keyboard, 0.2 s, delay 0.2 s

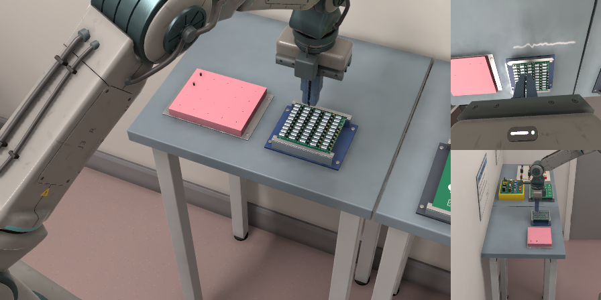R 102 776 783, 0 100 0, 90 0 -43, 3. Camera 1651, -4 76 65, 100 5 0

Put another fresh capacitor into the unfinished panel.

> d13 f8 s4 x3
